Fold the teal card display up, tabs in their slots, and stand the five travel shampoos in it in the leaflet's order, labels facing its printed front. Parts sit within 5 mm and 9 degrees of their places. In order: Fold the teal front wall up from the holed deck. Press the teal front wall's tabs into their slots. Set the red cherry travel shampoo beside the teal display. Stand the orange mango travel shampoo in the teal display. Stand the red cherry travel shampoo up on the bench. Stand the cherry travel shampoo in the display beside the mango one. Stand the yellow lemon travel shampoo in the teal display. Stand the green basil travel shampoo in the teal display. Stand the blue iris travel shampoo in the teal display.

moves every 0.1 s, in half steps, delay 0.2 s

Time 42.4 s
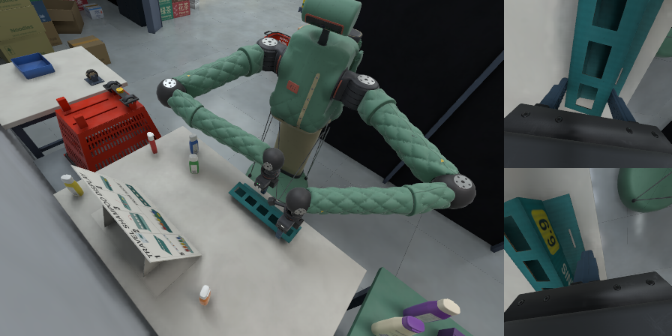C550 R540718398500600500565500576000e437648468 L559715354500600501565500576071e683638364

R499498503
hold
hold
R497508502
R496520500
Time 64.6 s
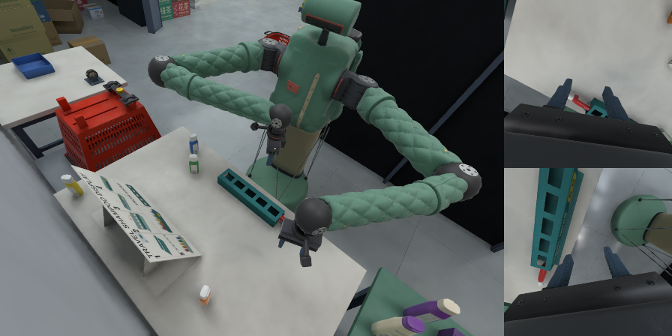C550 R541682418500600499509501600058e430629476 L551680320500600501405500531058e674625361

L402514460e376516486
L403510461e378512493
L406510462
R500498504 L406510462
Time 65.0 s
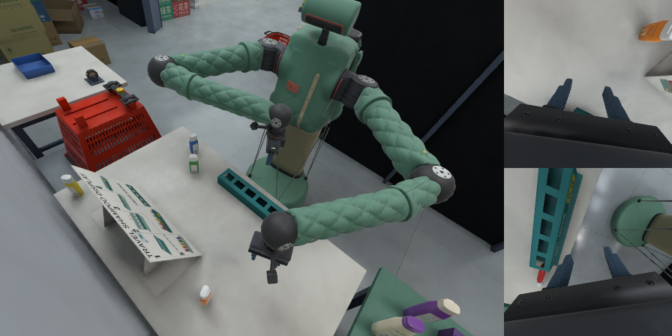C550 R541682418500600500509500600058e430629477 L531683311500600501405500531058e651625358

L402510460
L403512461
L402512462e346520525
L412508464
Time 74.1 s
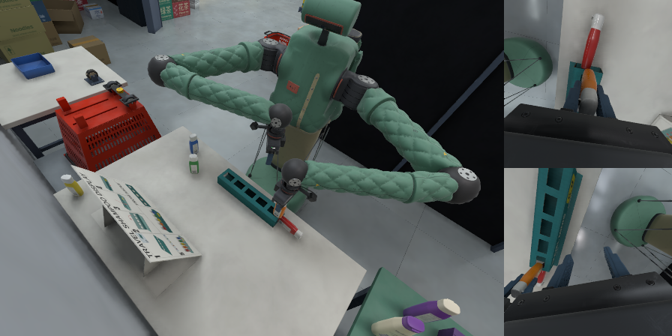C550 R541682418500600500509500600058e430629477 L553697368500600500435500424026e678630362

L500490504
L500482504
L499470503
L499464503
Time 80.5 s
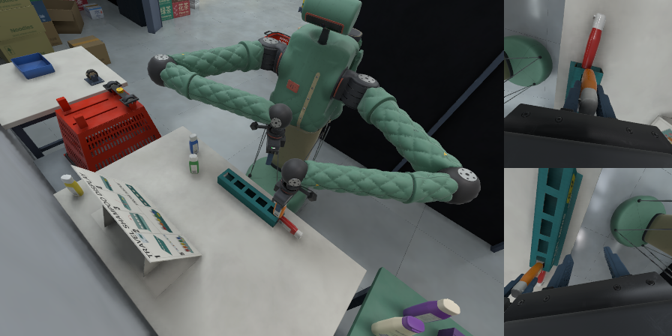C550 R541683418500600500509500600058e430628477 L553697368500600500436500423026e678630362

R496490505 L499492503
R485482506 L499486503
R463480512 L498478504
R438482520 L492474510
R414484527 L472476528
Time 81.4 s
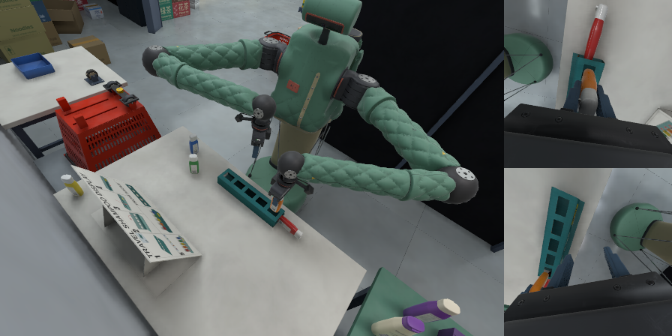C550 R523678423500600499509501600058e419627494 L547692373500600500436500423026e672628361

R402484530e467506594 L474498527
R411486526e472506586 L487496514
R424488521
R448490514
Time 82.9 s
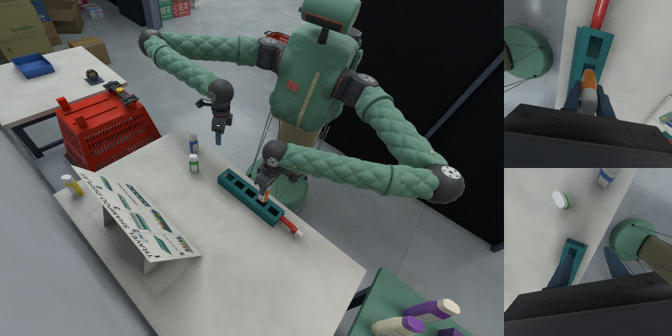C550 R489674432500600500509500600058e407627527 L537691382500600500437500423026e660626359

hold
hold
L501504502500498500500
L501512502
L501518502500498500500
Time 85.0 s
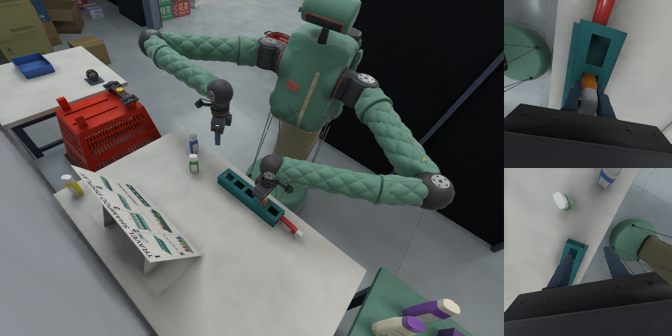C550 R487674431500600500509500600058e407628528 L537708381500600500438500422037e660635358

R414508480 L501484502503500505500
R402510479e496510528 L506476499509502511500e522502501
R394510476e496506525 L521468485518504522500e568510509
R395508475 L540468470526504533500e608528523
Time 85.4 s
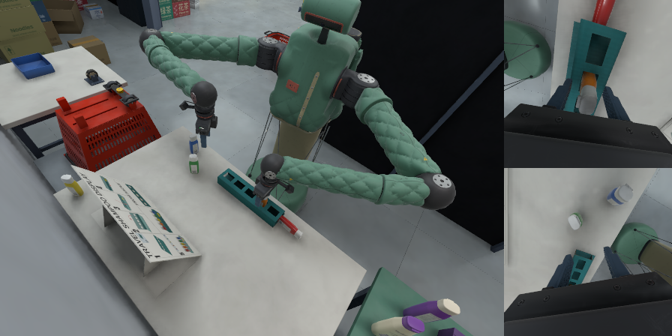C550 R472676428500600500509500600058e405630533 L537706382498600502438500422058e661635358

R397508474 L561484453532504539500e631544535
R399508473 L572502442534506538500e631546542
R395510475 L578512436534506538500
R391510476 L578510436534506538500
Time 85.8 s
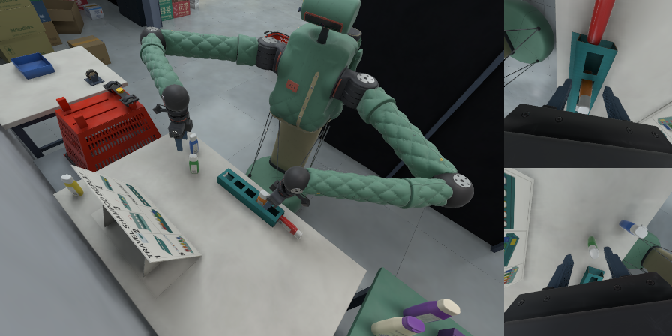C550 R449678422500600500509500600058e404630540 L546702374476595521435500424058e682639363

R394510476 L570508445531504533500
R394510476 L559506454528504528500
R395510475 L540502470518504519500
R395510475 L525500483512502512500
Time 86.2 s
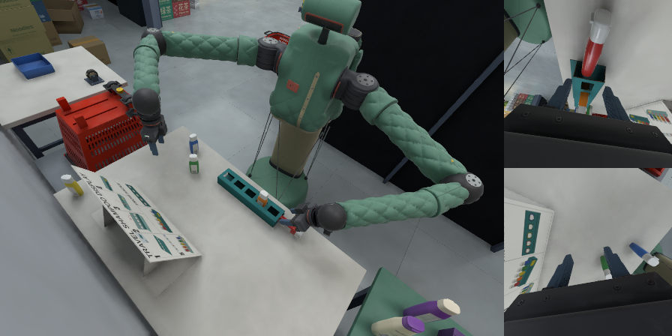C550 R426681416500600500509500600058e404632542 L562704362454578542432500427058e706648374

R394510476 L511498491506500506500
R395510478e505502465
R394508476
R395508475
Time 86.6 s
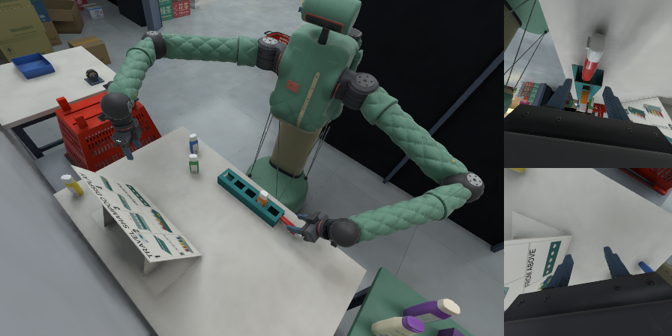C550 R404684411501600500509500600058e405634538 L566705357449571549431500427058e712651377

R394510474 L502500503
R396508473
R398508472
R399510466 L501496502
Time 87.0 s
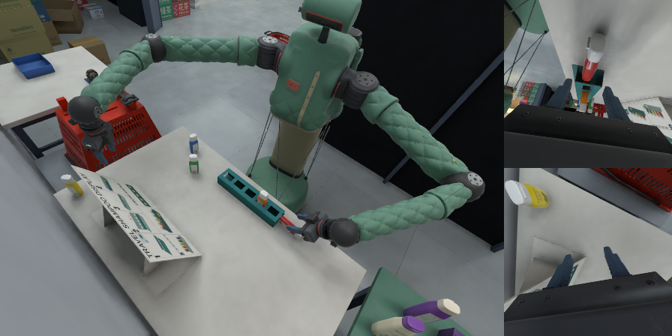C550 R382686405501600500509500600058e406634531 L566705358449571549431500427058e712650378

R401510458
R409510451
R427506443
R450504441
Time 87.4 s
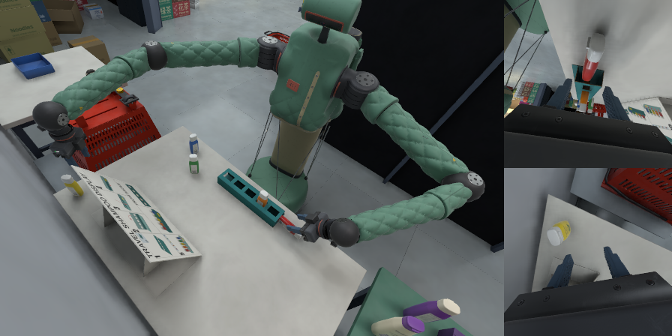C550 R360689397501600500509500600058e409635517 L566705358449571549431500427058e712650378

R473500453
R490498471
R499496487
hold
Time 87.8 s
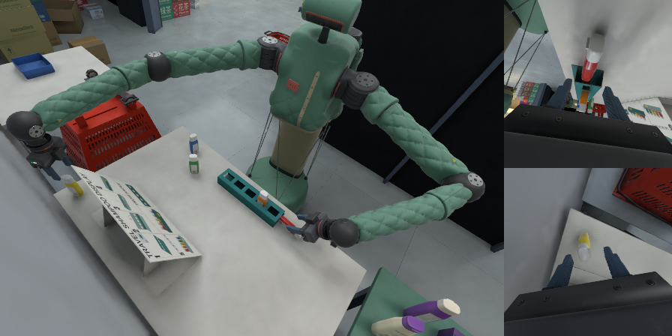C550 R350691386501600500509500600058e418635496 L566705357449571549431500428058e712650378

R503498501
hold
hold
hold
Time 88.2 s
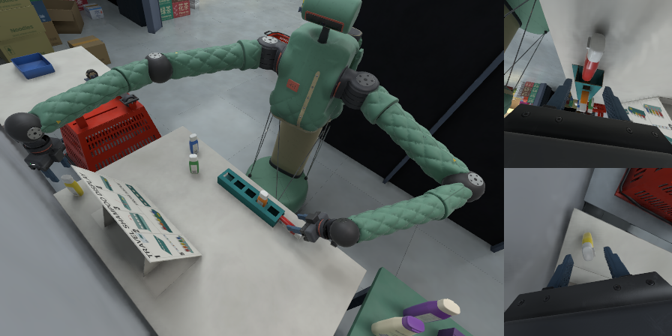C550 R350691385500600500509500600058e420635492 L567705358449571549431500427058e712650378

hold
hold
R501496506 L499496503
R501496506 L498496504
R501496506
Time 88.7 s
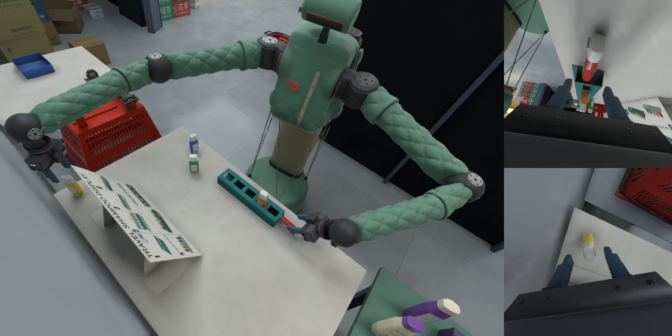C550 R350691384500600500509500600058e420635492 L567705358449571549431500427058e712650378

hold
hold
L499504505
L500512507
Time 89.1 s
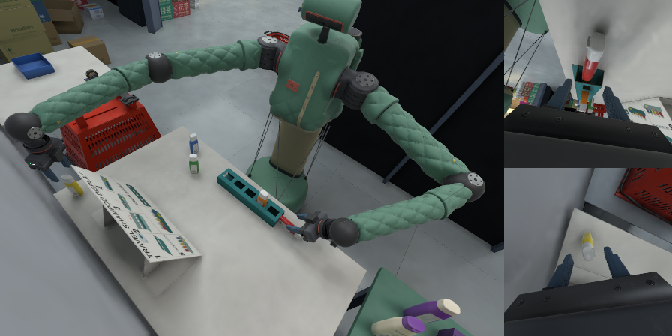C550 R350691385500600500509500600058e419635493 L566705358449571549431500427058e712650378

L501524509500498500500
L500532507
L499536505
L499534503
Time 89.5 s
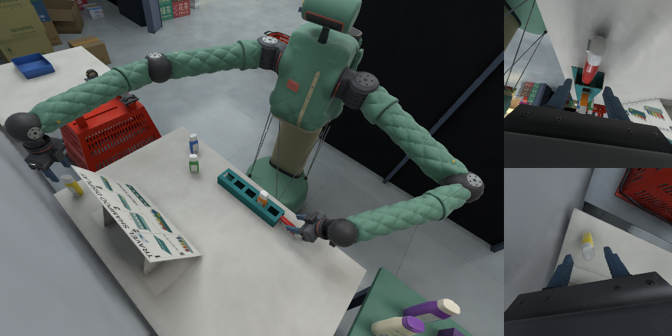C550 R350691385500600500509500600058e419635493 L566708359449571548432500427058e712651378

L501532502
L501530502
L501524502
L501518502
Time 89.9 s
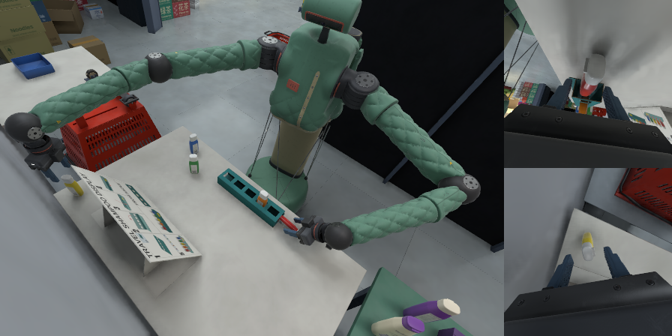C550 R350691385500600500509500600058e419635493 L566716359448571548432500427058e711654378

L499508503
hold
hold
hold
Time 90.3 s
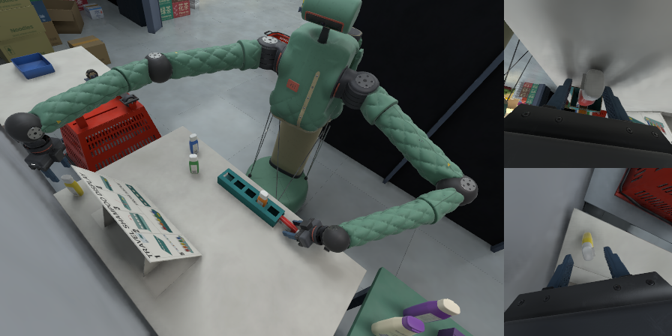C550 R350691385500600500509500600058e419635493 L566720359448571548432500427058e711655378

L501496502500500500494
hold
L501496502500500500494
hold
L499498503500500500494
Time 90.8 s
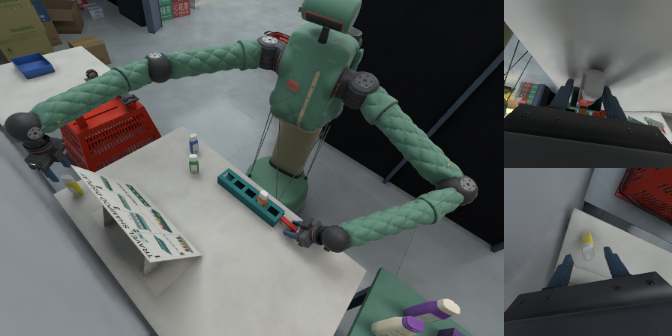C550 R350691385500600500509500600058e419635493 L566720359448571548432500427052e711655378

hold
L499498503500500500494
L501496502
L501496502500500500494
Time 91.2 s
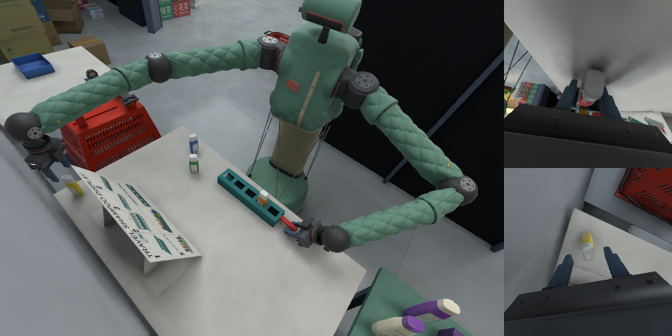C550 R350691385500600500509500600058e419635493 L566720359448571548432500427040e711655378

hold
L499496503498500501494
hold
hold
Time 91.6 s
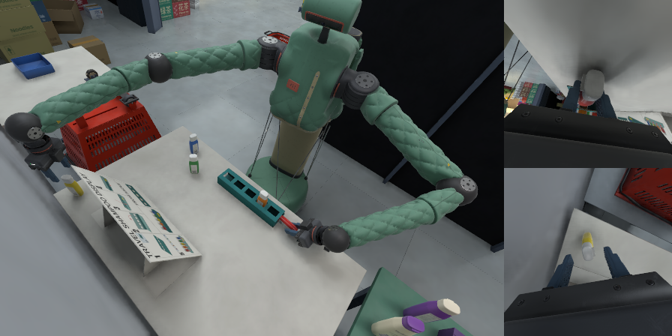C550 R350691385500600500509500600058e419635493 L566720359448571549432500427028e711655378

hold
L501496502500500500494
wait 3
L501496502
L503496501
L509492495
L515488489
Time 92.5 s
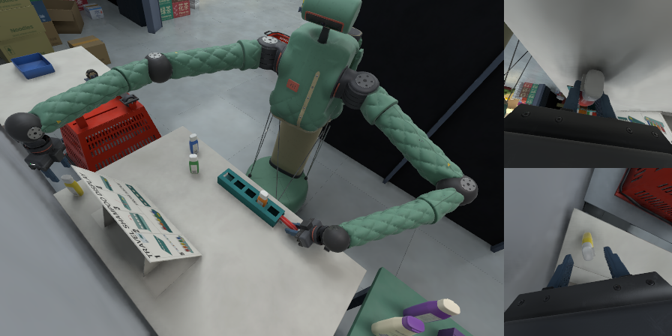C550 R350691385500600500509500600058e419635493 L566720359448571548432500427026e711655378

L517478485
L517466485e498488497
L514462487498500497500
L508466493492500491500
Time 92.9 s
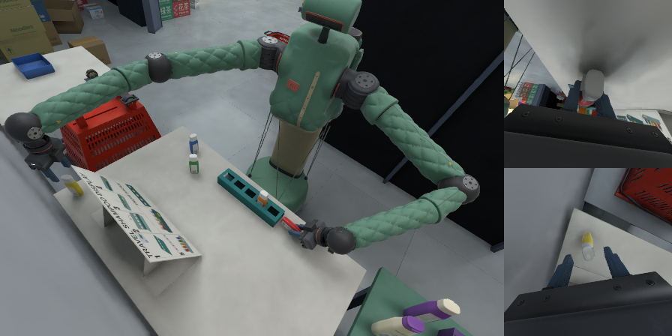C550 R350691385500600500509500600058e419635493 L569717356448571548432500427026e713655379

L501466497483500482500
L498454497474498471500
L490448492463498461500
L479448487456498452500
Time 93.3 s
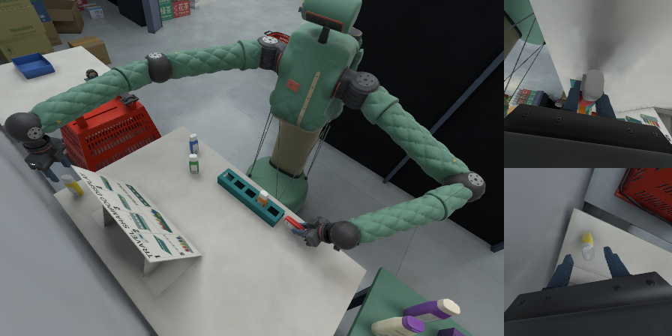C550 R350691385500600500509500600058e419635493 L571711354455579542432500427026e713650378

L464456482451498448500e387448441
L449468476450498446500
L435480473449498444500
L424492473451498443500
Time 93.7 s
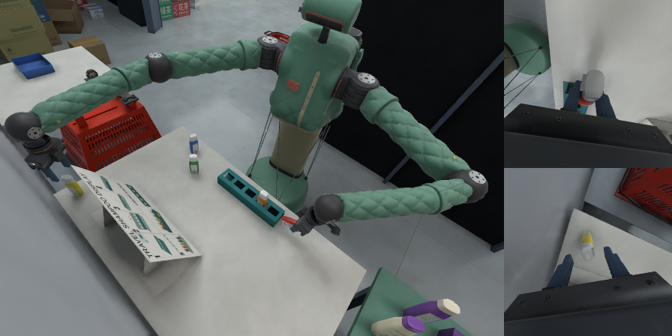C550 R350691385500600500509500600058e419635493 L565702351485598513433500425026e701640371

L418500471451498443500e294462453
L420508475449498444500e292466469
L434514478451498448500e305478484
L452522486458500453500e327474497
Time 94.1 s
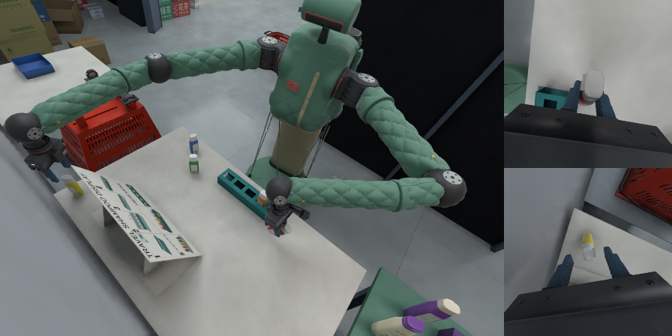C550 R350691385500600500509500600058e419635493 L550701344525595479435501424026e667631359

L475526489467500464500e362464506
L493522495477500476500e401470509
L502514499487500486500e441488506
hold
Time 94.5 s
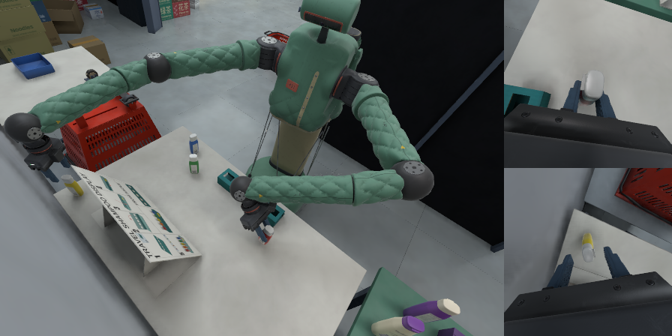C550 R349691385500600500509500600058e419635494 L541706340552573456436500423026e634623358

hold
hold
hold
hold
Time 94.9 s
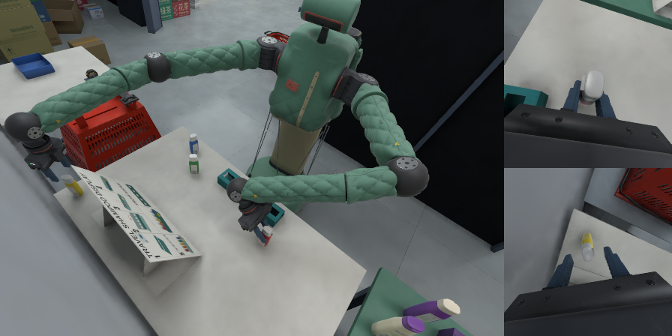C550 R349691385500600500509500600058e419635494 L541707340555570454436500424026e629620358

L504500500
hold
L504500500
hold
hold
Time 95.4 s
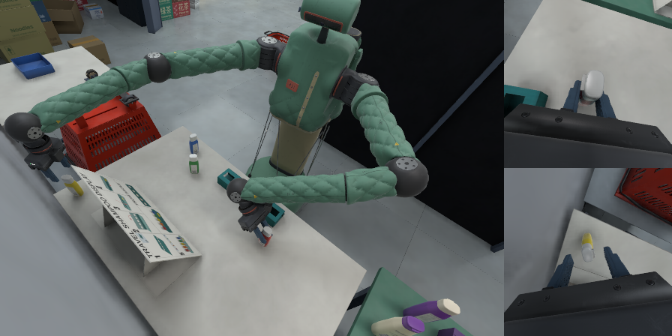C550 R349691385500600500509500600058e419635494 L541708340555570454436500424026e629620358

hold
L503498501
L503504501
L503508501
L503510501
L503508501
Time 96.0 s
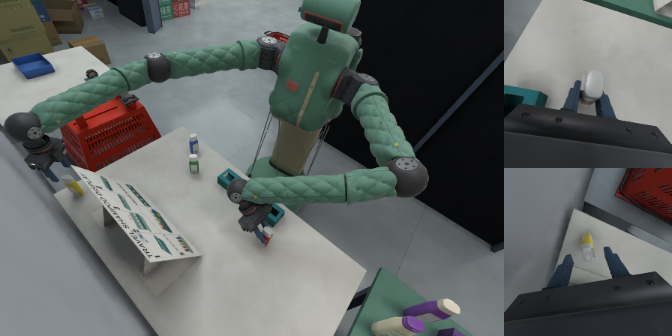C550 R349691385500600500509500600058e419635494 L541709340555570454436500423026e629621358

R506494503 L503496501
hold
hold
hold
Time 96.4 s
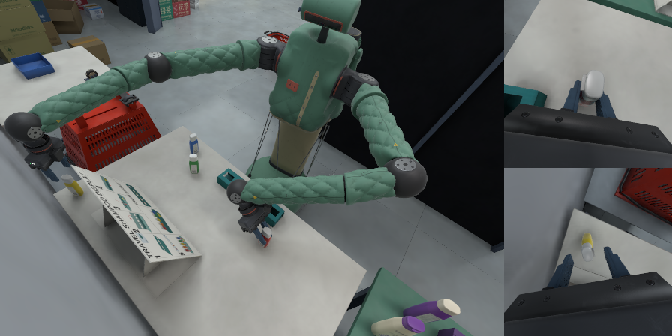C550 R350691385500600500509500600058e419635494 L541710340555570454436500424026e628622358

hold
hold
L503498501500500500525
hold
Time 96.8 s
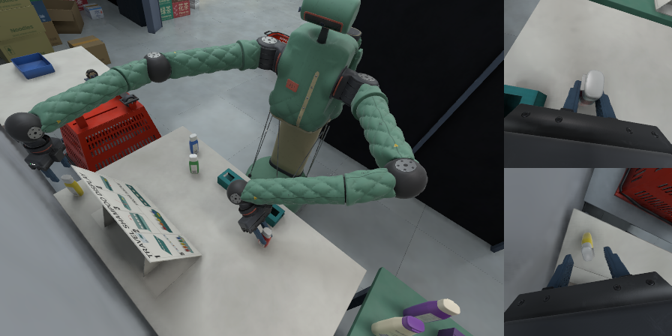C550 R350691385500600500509500600058e419635494 L541710340555570454436500424026e629622358

hold
hold
hold
hold
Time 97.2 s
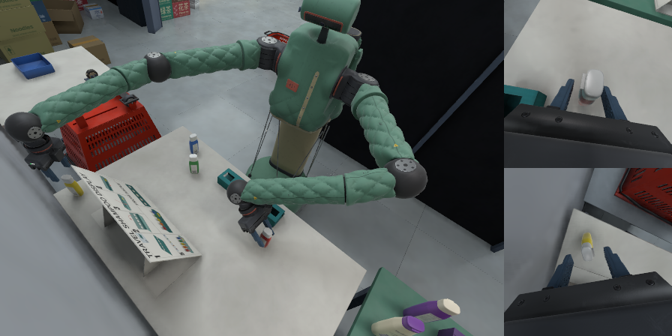C550 R350691385500600500509500600058e419635494 L541710340555570454436500424051e629622358

hold
L501496502
L501494502
L503494501502500503500
L503496501508500509500
L504498502516500519500
L502500503522500526500
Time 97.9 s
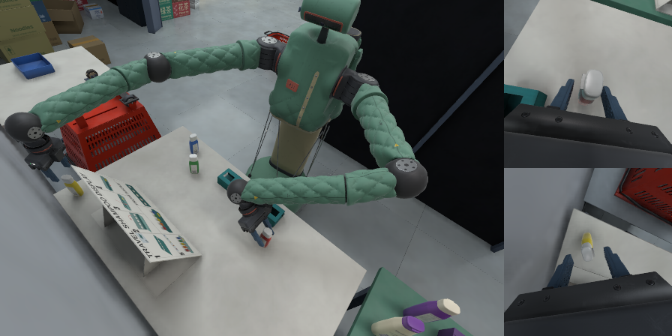C550 R350691385500600500509500600058e419635494 L541709340554571455436500424051e629621358

L501500502529498534500e560526495
L498498504535500540500
L496496505537500543500
L497496506537500543500e573538502
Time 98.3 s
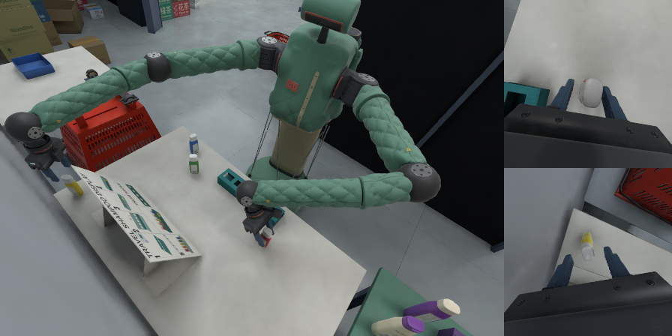C550 R350691385500600500509500600058e419635494 L541710340538587469436500423051e640624357

L499496505532500539500
L498492504527500535500
L498494504521500525500
L499496503514500515500
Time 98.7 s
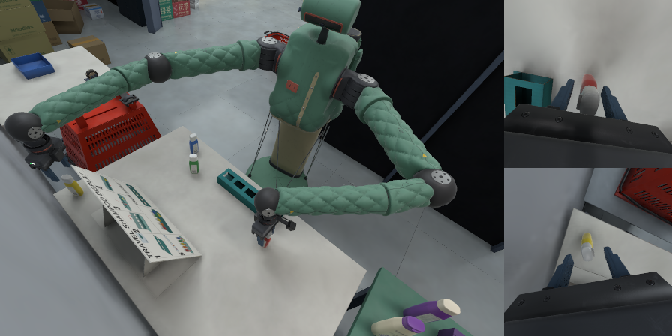C550 R350691385500600500509500600058e419635494 L540709341510599491436500423051e657630358

L501496502507500508500
hold
L501498502
hold
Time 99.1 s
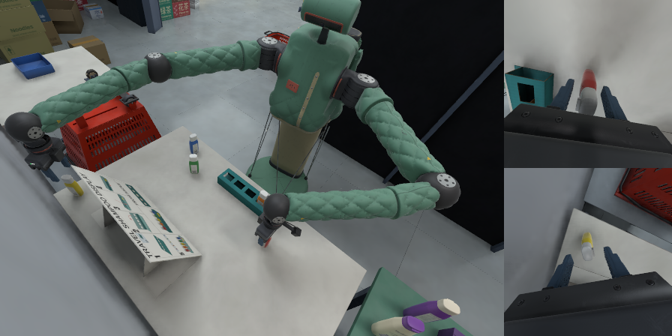C550 R350691385500600500509500600058e419635494 L540708342500600500436500423051e664634359

hold
hold
L503498501500500500494
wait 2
L501496502500500500494
hold
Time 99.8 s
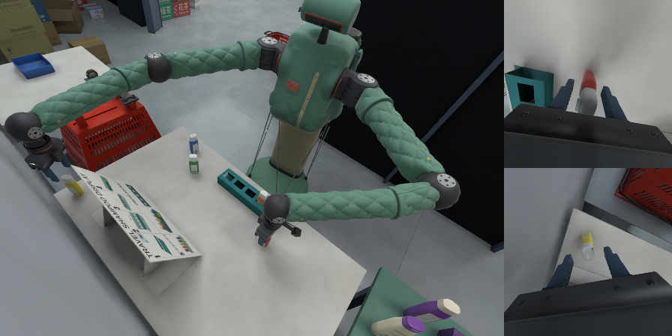C550 R350691385500600500509500600058e419635494 L539709342500600500436500423046e664634359

L501496502500500500494
hold
L503498501500500500494
hold
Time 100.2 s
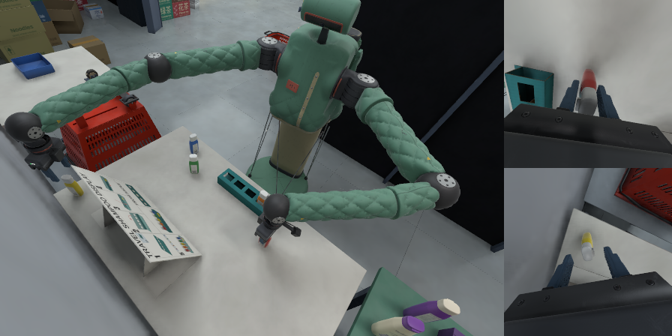C550 R350691385500600500509500600058e419635494 L539708342501600500436500423034e664634359

L503498501498500501494
hold
hold
hold
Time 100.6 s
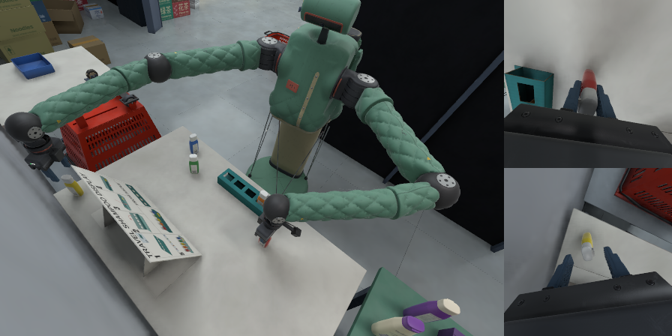C550 R350691385500600500509500600058e419635494 L539709342500600500436500423026e664634359

L501498502500500500494
L501496502
L501494502
L502486503
L503478505
L507466512
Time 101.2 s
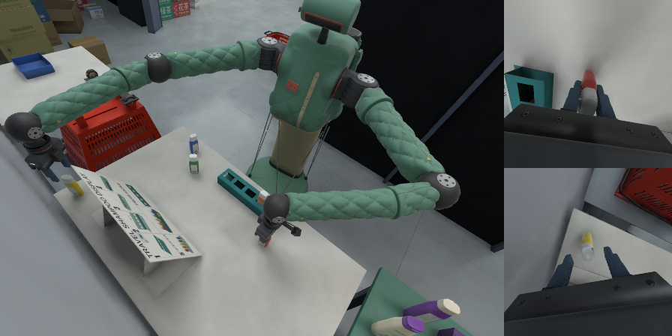C550 R350691385500600500509500600058e419635494 L539708342500600500436500423026e664634359

L511452526e500486500
L517442545e505480501
L524438569e514476504
L531442584e519480505
